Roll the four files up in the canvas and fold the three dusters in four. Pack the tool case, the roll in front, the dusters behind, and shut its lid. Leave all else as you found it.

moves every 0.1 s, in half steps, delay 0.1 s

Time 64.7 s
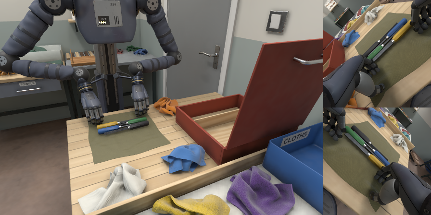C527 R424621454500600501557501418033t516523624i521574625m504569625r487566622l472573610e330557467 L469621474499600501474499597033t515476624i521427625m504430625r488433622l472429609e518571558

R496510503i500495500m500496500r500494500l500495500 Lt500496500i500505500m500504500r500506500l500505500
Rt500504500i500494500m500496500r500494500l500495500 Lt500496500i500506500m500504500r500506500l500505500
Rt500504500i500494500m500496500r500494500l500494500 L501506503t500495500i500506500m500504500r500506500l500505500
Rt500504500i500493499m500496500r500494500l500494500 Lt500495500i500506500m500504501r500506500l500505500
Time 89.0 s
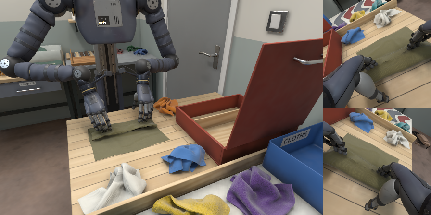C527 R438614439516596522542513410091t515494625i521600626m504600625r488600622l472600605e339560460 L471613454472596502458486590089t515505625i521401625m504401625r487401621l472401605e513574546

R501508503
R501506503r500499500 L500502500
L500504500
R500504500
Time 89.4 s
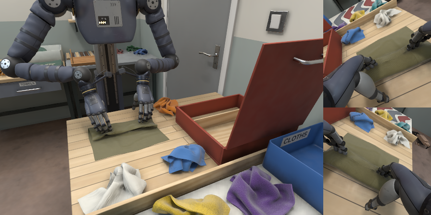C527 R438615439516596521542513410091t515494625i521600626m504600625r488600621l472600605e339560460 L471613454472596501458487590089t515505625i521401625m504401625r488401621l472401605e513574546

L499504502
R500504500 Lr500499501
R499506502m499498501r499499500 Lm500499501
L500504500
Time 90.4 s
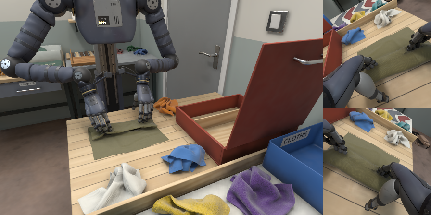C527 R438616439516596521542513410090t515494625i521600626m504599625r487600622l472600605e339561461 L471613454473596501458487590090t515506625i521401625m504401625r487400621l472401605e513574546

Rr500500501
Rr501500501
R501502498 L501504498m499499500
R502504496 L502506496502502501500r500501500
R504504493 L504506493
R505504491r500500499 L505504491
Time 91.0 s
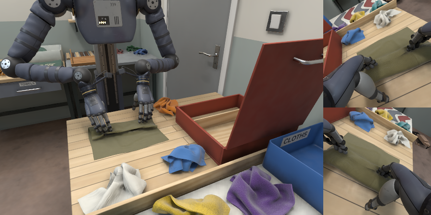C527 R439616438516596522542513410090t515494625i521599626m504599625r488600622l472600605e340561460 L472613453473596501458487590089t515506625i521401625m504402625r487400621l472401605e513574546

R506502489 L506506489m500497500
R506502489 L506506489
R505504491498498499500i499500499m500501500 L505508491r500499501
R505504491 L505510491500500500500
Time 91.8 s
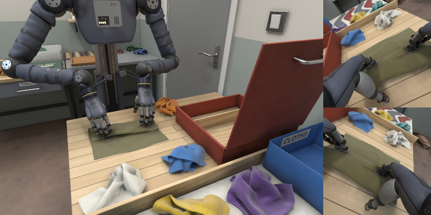C527 R440618435517596521542512410090t515494625i521599625m504599625r488600621l472600605e342561459 L474615449473596500458488590091t515506625i521401625m504398625r487399622l472401605e513574543

R504502493 L504510493498500499500m500503500
R502504492498500499500 L504510493r500501500
R503504495496500498500 L503510495498500499500m500503500
R503504495496500498500 L503510495
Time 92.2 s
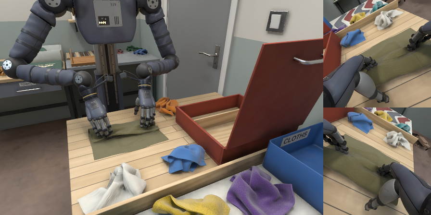C527 R441618433518597519542509410090t515494625i521599625m504599625r488600621l472600605e342561459 L474617447474597498458491590090t515505625i521401625m504400625r488400622l472401605e513574543

R503504495496500498500 L503508495498500499500
R503504495 L504508493498500499500
R503504495498500499500 L504508493496500498500
R503504495496500498500 L504506493496500498500m500499500
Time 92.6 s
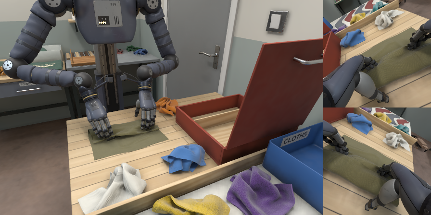C527 R442619432519597517543508410090t515494625i521599625m504599625r488600621l472600605e342562460 L475618446475597497458492591089t515505625i521401625m504402625r488400622l472401605e513575543

R503504495496500498500 L504506493496500498500
R503504495496500498500 L504506493
R503504495 L503506495498500499500
R502502496498500499500 L502504496498500499500
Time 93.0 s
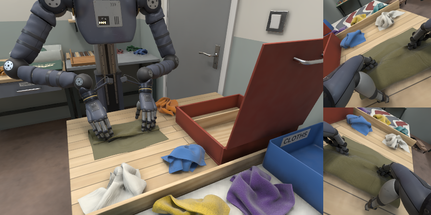C527 R442620431520597515543505410090t515494625i521599625m504599625r488600621l472600605e343562460 L476620445476597495458494591090t515505625i521401625m504401625r488401622l472401605e513575543

Ri501500501
hold
hold
Lm501500500r500499500
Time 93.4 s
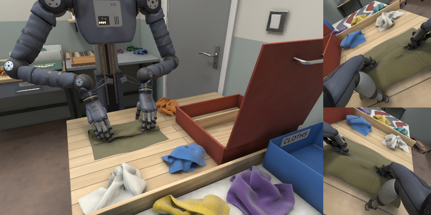C527 R442620430520597514543504410090t515494625i521599626m504599625r488600621l472600605e343562460 L476620444476597494458495591089t515505625i521401625m504401625r488400622l472401605e513575543

Ri500501499 L501500498
Rt500503500i500498499m500496500r500495500l500499500 Lt500496500i500505500m500504500r500503500l500503502
R500502500498500499500t500511500i500490499m500488500r500487500l500493503 L498502499497500501500t500489500i500513500m500512500r500511500l500510504
R500502500496500498500i500489500r500487500l500494503 L498502499494500499500t500489500m500512500
R500502500495500497500t500509499i500488500m500488500r500487500l500492503 L500502500495500497500t500490500i500512500m500512500r500511500l500507503
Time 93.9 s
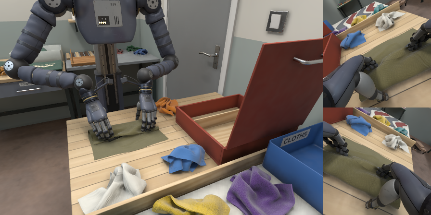C527 R442620430521597512543502410070t515504625i521589625m504588625r488587621l472594607e342563461 L476620444477597492458498591068t515495625i521412625m504412625r488410622l472409609e512575544

R500500500495502497500t500509499i500488500m500488500r500488500l500487502 L499500502495500497500t500490500i500512500m500512500r500511500l500512501
R500500500495502497500t500510500i500488500m500488500r500488500l500484501 L500500500494500499500t500490500i500512500m500512500r500511500l500513500
R502502501496500498500t500511500i500489500m500489500r500494500l500487500 L500502500494500499500t500490500i500512500m500511500r500512500
R502502501496500498500t500512500i500495500m500495500r500495500l500495500 Lt500498500i500501500m500501500r500505500l500502499
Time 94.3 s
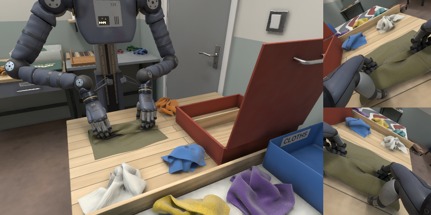C527 R443620430523597509542499409053t515509624i521576626m504577626r488578622l472577609e342563463 L476620444478597488458502591059t515494625i521419626m504420626r488423622l472423609e512575545

R500502500495500497500t500501500i500499500m500499500r500493500l500495500 L499504502496500498500t501491500i500504500m500502499
Rt501508500i500497499m500498499 Lt501484499i500507499m500503498r500501500
R500502500t501513499i499494499m500496499 Lt501484499
Rt501518499i499493499m500496499r500497499 Lt501484499
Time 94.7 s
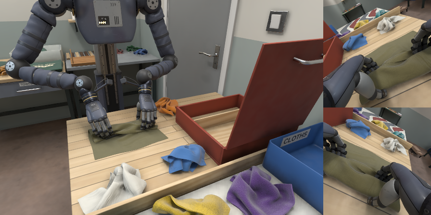C527 R443620430524597507543496410053t515508625i521575625m504576625r487576622l472575609e341563464 L476621444479597486458504591059t515492625i521417625m504419625r488422622l472422609e511575546

Li500509499m500505499l500501500
Lr500503499
Ri500493499r500498500
Lm500506499
hold
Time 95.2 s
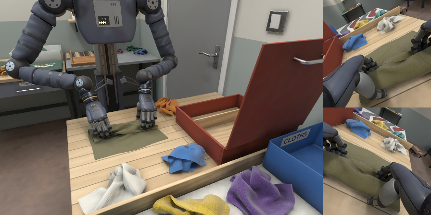C527 R443620430524597507543496410052t515508625i521575625m504576625r487576622l472575609e341563464 L476620444479597486458504591059t515493625i521418625m504419625r488422622l472423609e512575546

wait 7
R500498500t501516499i500495499m500497499l501499500
R499492502t501511500i500500499m500502500r500502500l501503501
R499486502t500505500i500506500m500506500r500506500l501506500
R499480502t500502500i500508500m500507500r500507500l500510500
R499478502i500507501m500506500r500505499 Lt501484499r500503500
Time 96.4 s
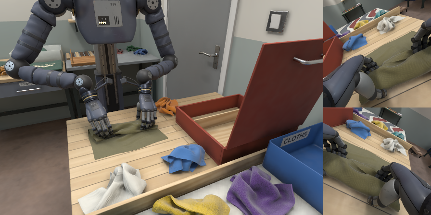C527 R442618431524597507542496410053t515511625i521579625m504580625r487581622l473579609e341563463 L476620444479597487458504591054t515490624i521419625m504421625r488423621l472423609e512575546

R500478500i500504500m500503500 Lt500487498i500509499m500506499r500506500l500505500
R500480500i500501500m500501500r500501500 Lt500490498i500509499m500507500r500507500l500507500
R500480500 Lt500491498m500507500r500507500l500507500
R500484500e499492488 Lt500491499i500507500m500506500r500505500l500505500
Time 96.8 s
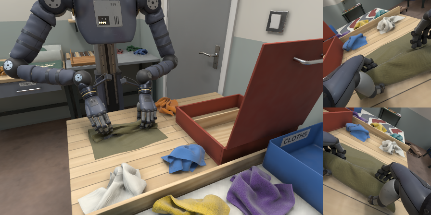C527 R442614431524597507542496409058t515510625i521584625m504584625r487584621l472586609e340562463 L476621444479597487458504591034t516477623i521429624m504427624r488430621l472428609e511575546

R500488500 Lm500506499r500504500l500504500
Lt500490498i500507499m500507499
Lt500492499r500505500l501504500
Lt500495499i500503500m500505500
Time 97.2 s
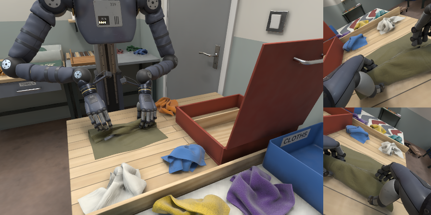C527 R442612431524597507542496409058t515510625i521584625m504584625r487584622l472586609e340561461 L476620444479597486458504591029t516476624i521433625m504431625r488433622l472433609e511575546

Lt500497499i500501500m500504500
Lt500497499r500504499l500502500
Lt500498500
Lt500498500m500502500
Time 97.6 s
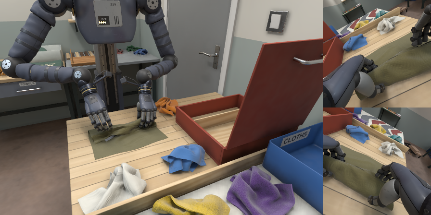C527 R442612431524597507542496409058t515510625i521584625m504584625r487584622l472586609e340561461 L476620444479597486458504591030t515478624i521434625m504433625r487435622l473436609e511575546

Lt500498500i500499500r500503500
Lt500498500i500499501
Lt500499500
hold
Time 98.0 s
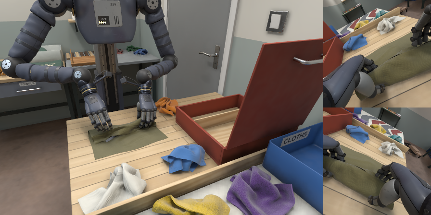C527 R442612431524597507542496409058t515510625i521584625m504584625r487584622l472586609e340561461 L476620444479597486458504591031t516479624i521433625m504433625r487437622l473436609e511575546

hold
Lr500502499l500501500
hold
hold
L499502502
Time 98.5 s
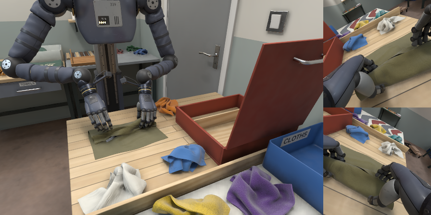C527 R442612431524597507542496409058t515510625i521584625m504584625r487584622l472586609e340561461 L476620444479597486458504591031t516479624i521433625m504434625r487437622l473437609e511575546

R501500498t500495500i500505500m500505500r500505500l500505499
R503498495t500486500i500513500m500513500r500513500l500512497
R505496491502500501500t500479499i500521499m500521500r500519500l499517494
R506494489i500516499r500514500
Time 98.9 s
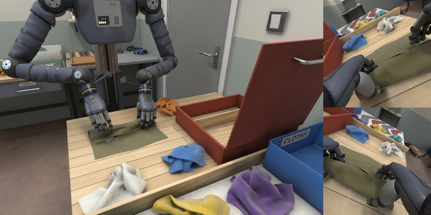C527 R443611430524597508542497409084t515498625i521597626m504596626r487596622l472597606e340561460 L476620444479597486458504591031t516479624i521433625m504434625r487437622l473437609e511575546

R507494488r500509499
R506496489502500501500r500504499
R503496490
R501496494
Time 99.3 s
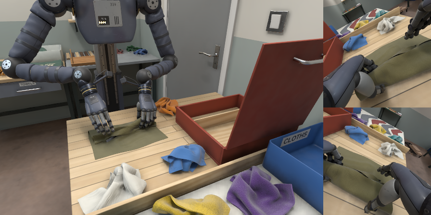C527 R444610427523597509542498409096t515489623i521605625m504605625r487605621l471603603e342561459 L476620444479597486458504591031t516479624i521433625m504434625r487437622l473437609e511575546

hold
R500500500
hold
hold
hold
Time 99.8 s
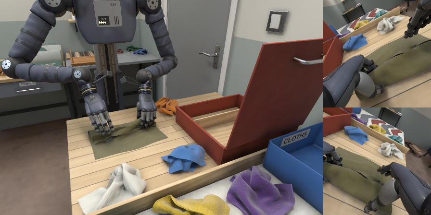C527 R444610427523597509542498409096t515489623i521605625m504605625r487606621l471603603e342561458 L476620444479597486458504591031t516479624i521433625m504434625r487437622l473437609e511575546

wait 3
R500506500
R500514500
R500524500
R502528501
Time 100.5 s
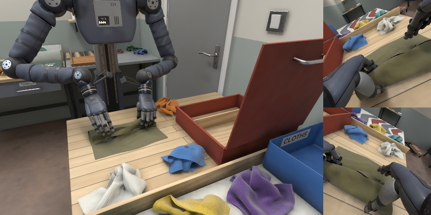C527 R444613427523597509542498409096t515489623i521605625m504605625r487606621l471603603e342561459 L476620444479597486458504591031t516479624i521433625m504434625r487437622l473437609e511575546

R502530501
R501530498
R499526497
R500518500
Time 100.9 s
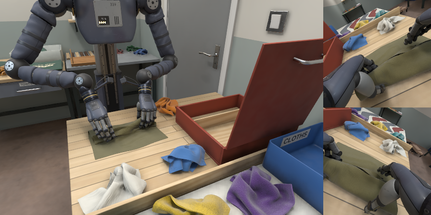C527 R444619427523597509542498409096t515489623i521605625m504605625r487606621l471603603e343563461 L476620444479597486458504591031t516479624i521433625m504434625r487437622l473437609e511575546

R500510500
hold
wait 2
Rt500512501i500492501m500492500r500491500l501495503
R499500502t500515501i500488501m500488500r500487500l501492504
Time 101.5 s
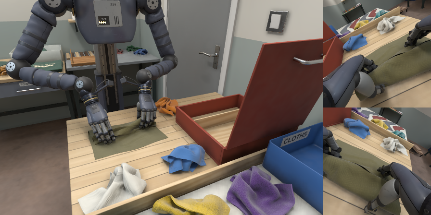C527 R444621427523597509542498409096t515489623i521605625m504605625r487605621l471603603e344563461 L476620444479597486458504591031t516479624i521433625m504434625r487437622l473437609e511575546

Rt500514501i500487501m500489500r500487500
R499500502t500511500i500490500m500488500r500487500l500492503
R499500502t500512500i500490500m500488500r501501500l500492503
R498500504t500512500i500491500m500488500l500491502
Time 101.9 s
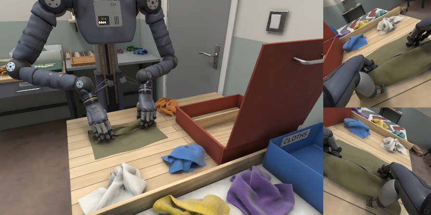C527 R444621427523597508542498409070t515505625i521589626m504591625r487590621l473593607e343563462 L476620444479597486458504591032t516480624i521433626m504434625r487438622l473437609e511575546

Rt500512500i500490500m500501500l500486501
Rt500502500i500501500m500499500r500499500l500495500
R499502502500500500500t501507500i500499500m500498500
Lt499497500
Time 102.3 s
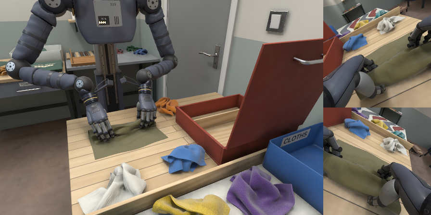C527 R444620428523597508542497409065t515508625i521586626m504590626r488593621l473583609e343563462 L476620444479597486458504591033t516481624i521432626m504433625r487438621l473437609e511575546

R499500502r500498500
R500500504500500500500
hold
R499502502r500498500
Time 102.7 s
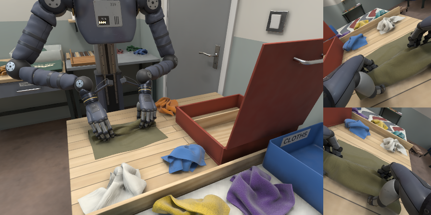C527 R443620428523597508542497409064t515509625i521586626m504590626r488592621l473584609e343564463 L476620444479597487458504591033t515481625i521432626m504433625r487438621l473437609e511575546

R499502502500500500500
hold
R499502502
R499502502500500500500r500498500
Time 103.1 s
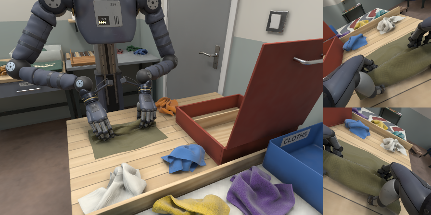C527 R443620428524597507542497409064t515509625i521586626m504590626r488591621l473584609e342564463 L476620444479597487458504591033t515481625i521432626m504433625r487438621l473437609e511575546

hold
hold
hold
hold
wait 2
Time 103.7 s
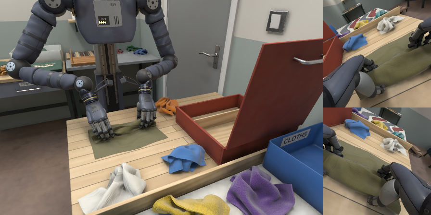C527 R443620429524597507542496409064t515509625i521586626m504590626r488590621l473584609e342564463 L476620444479597487458504591033t515481625i521432626m504433625r487438621l473437609e511575546

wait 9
Lt500492499i500504499m500503500
Lt501485497i500507498m500505499
Lt501478495i500511497m500507498
Lt502477494r500501500
Li499509498
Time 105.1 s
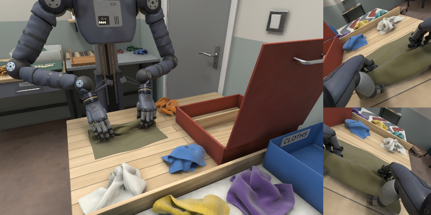C527 R443620429524597507542496409065t516508625i521586626m504590626r488590621l473584609e342564463 L476620444479597486458504591029t515478624i521436625m504434625r487437622l473437609e511575546

Lt502478495i499508498r500502500
hold
Lm501508498l500501500
L501504498500498500500t502478494r501503499
Li500509497
Li500509498
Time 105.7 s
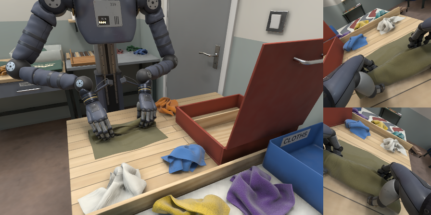C527 R443620429524597507542496409065t516508625i521586626m504590626r488590621l473584609e342564463 L476620444479597486458504591028t515478624i521436624m504434625r488437622l472438609e511575546

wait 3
Lt501477494r500504500l500501500
Lm500508498
hold
Lr500505498
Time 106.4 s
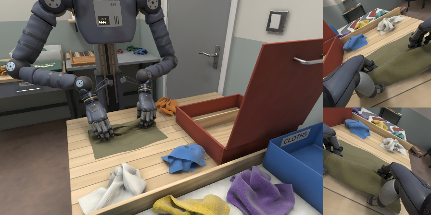C527 R443620429524597507542496409065t516508625i521586626m504590626r488590621l473584609e342564463 L476620444479597486458504591028t515479624i521437625m504435625r487438623l472439609e511575546

Lr500506498
Li500509497
Lm500508498r501505498
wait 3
Lt502476494
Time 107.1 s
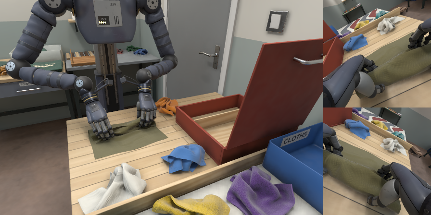C527 R443620429524597507542496409065t516508625i521586626m504590626r488590621l473584609e342564463 L476620444479597486458504591027t515479624i521437625m504436625r487438622l472439609e511575546

hold
hold
hold
hold
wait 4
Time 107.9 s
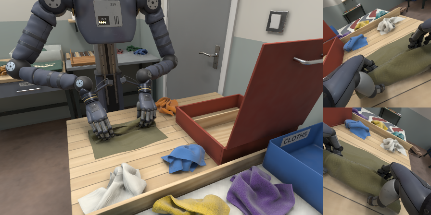C527 R443620429524597507542496409065t516508625i521586626m504590626r488590621l473584609e342564463 L476620444479597486458504591026t515479624i521437624m504437625r487438622l472439609e511575546

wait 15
Lr500504498
hold
R501502498505500503500 L500506500505500503500
R501500498511500506500 L501506498512500504500r501503499
R502498496518500509500 L502504496517498507500
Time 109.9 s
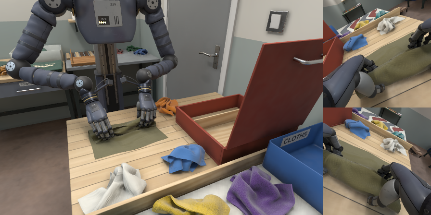C527 R443620429523597509542498409065t515508625i521586626m504590626r488590621l473584609e343563462 L476619444478597488458502591026t515478624i521437625m504437625r487438622l472439609e512575545

R502496496521500511500 L501502498522498509500
R501496498523500512500 L501502498524500510500
R500496500524500510500e518488466 L502500501524500510500m500507498l500501500e510494464
R500496500524500510500 L502500501524498510500
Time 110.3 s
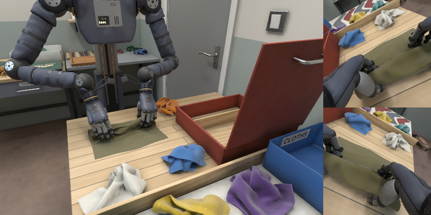C527 R443619428516596523542514410064t516509625i521586626m504590626r488590621l473584609e346561455 L476619444472596502459486590026t515478624i521437625m504436625r488437622l472439609e513574538

R501496498524500510500i500497500 L501500498524498510500
R501496498524500510500m500496500 L500502500524500510500t501480495i499506499
R501496498524500510500t500505499m500496499r500498500l500499500 L500502500524500510500t501480495i499506499r500503499
R502494496523500512500t500505499i500496499m500495499l500498500 L501508503524500510500t499491498i500502500r500502499l500501500
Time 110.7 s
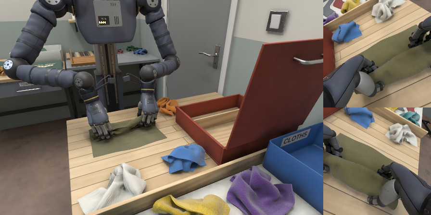C527 R443617429508592539540532414058t516513625i521584626m504588626r488589621l473584609e351560450 L476617444465592518460468586011t517467622i521442624m504440624r488438622l472440609e514573531

R502492496521500511500t500504499i500496499m500495499l500497500 L500506500524500510500t499498500i500500501m500502500l500502500
R503494499522500509500t499505500i500495500m500495500r500498500l500497500 L499504502524498510500t499499500r500501500
R501496498522500509500t499505500i500496500m500495500l500496500 L499502502522498509500m500502500
R501494498522500509500i500496500m500496500 L500500500522500509500t499498500l500502500
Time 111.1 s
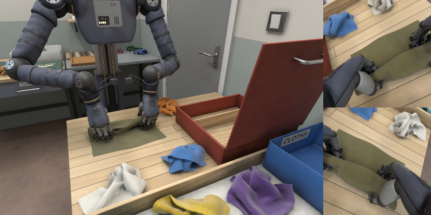C527 R443616429502584553537549421049t516518624i521580625m504583625r488587621l473581609e356559446 L476617445458585532463451579012t516468623i521441625m504441624r488439621l472442609e513572524

R501494498521500511500t500504500i500496500m500496500r500499500l500496500 L501498498522500509500t499499501
R501496498521500511500t500505500i500496500m500496500r500499500l500496500 L501496498522500509500t499500501m500501501
R501496498522500509500i500496500m500496500 L500496500521500511500m500501501
R500496500517500507500t500504500m500496500r500499500l500497500 L500498500516500508500m500502500l500502500
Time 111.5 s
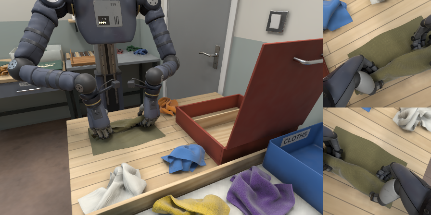C527 R443615429495575566532564430039t515523624i521575625m504579625r488586621l473576609e362558443 L476617445452575546467436570012t515468624i521441625m504441625r488439622l472444609e512570518

R500498500507500504500t500503499i500497500m500496500l500496500 Lm500502500
Rt500503499i500497500m500496500r500499500 L500498500502500501500
Rt500503500i500497500m500496500l500497500
Rt500502500i500497500r500499500l500498500 Lm500501500
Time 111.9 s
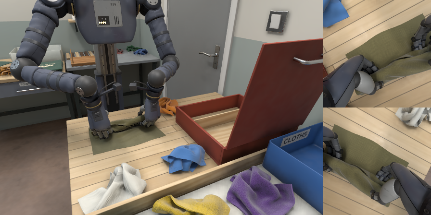C527 R443614429494571570531569434030t515527623i521570625m504574625r488585621l473572609e363558442 L476616445450571550469432566011t515469624i521441625m504443625r488439622l472446609e512570516

R500500500t500502500m500497500l500497500
Rt500503500i500497500m500497500l500497500 Ll500501500
Rm500497500r500499500
Rt500503500i500497500m500497500l500498500
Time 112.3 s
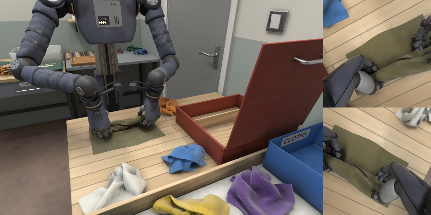C527 R443614429493571570531568434025t516529623i521568625m504571625r488584621l473569609e363558442 L476616445450571550469432566011t515469624i521441625m504443625r488439622l472446609e512570516

Rm500497500l500497500
Rt499500500
Ri500499500m500498500l500497500
Rm500498500
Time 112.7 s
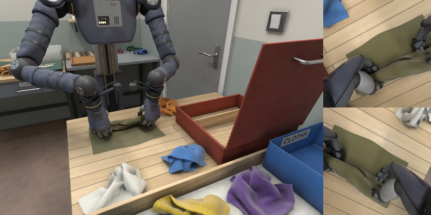C527 R443614429494571570531568434021t515531623i521565625m504569625r488584621l473566609e363558442 L476616445450571550469432566011t515469624i521441625m504443625r488439622l472447609e512570516

hold
Rl499499500
hold
hold
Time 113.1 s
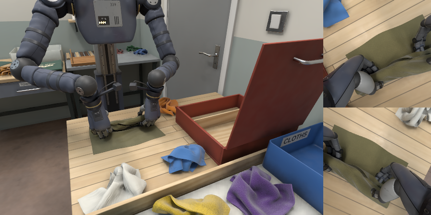C527 R443614429494571570531568434021t515531624i521565625m504567625r488584621l472564609e363558442 L476616445450571550469432566011t515469624i521441625m504443625r488439622l472447609e512570516

R500496500496500498500t500497501i500502500m500502500l500502501 L499500502496500498500
R500494500493500496500t500488502i500511501m500510501r499503500l500511502 L499500502491500495500
R500492500489500494500t500478501i500521500m500516500r499505500l499521501 L498502504486500493500
R499488502488500493500t500477500i500521500m500516500r500506500l498523499 L499502506481500492500
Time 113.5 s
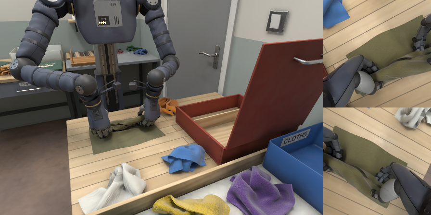C527 R443613429495573568532566432033t515524625i521571626m504573626r488585621l472571611e361558443 L476616445451574546467435569011t515469624i521441625m504444625r488439622l472447609e512571519

R500486500485500494500m500513499l501516498 L499504506480500492500
R500486500485500494500 L497504505478500491500
R502488501484500492500i500502500l502503499 L497504505479500489500
R499488502482500491500 L496504507481500490500t500499500
